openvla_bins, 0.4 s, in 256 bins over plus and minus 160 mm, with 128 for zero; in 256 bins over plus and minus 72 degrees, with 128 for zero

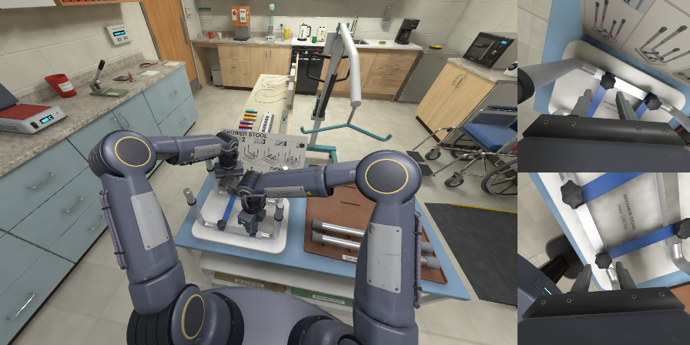R -22 196 663, 0 71 71, 49 -62 62, 45. L -122 55 777, -3 70 71, 99 -10 14, 45. Base. Camera 727, 0 -70 -71

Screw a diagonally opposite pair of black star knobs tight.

128 128 128 128 128 128 104 132 130 142 127 127 123 105 128 128 128
